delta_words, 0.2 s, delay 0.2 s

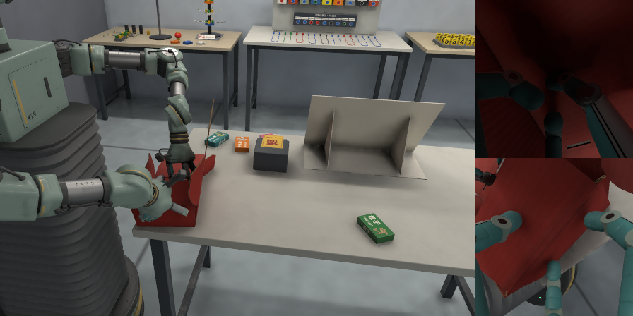R -183 613 789, 15 73 67, 14 65 -75, 72, tips 0 -45 146, 37 22 147, -38 22 147. L -170 673 953, 5 92 -39, -100 7 4, 10, tips 0 -2 145, 16 -9 108, -17 -10 109. Base. Camera 1469, 1 50 86, 100 -1 0

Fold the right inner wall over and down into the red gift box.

R left 3 down 13 away 8 tipnear 25 cw 5 open 1t500499500i500500500m500500500 L left 6 down 15 near 1 tipaway 1 tipleft 1 open 19t500532511i500500500m500500500 B500500500
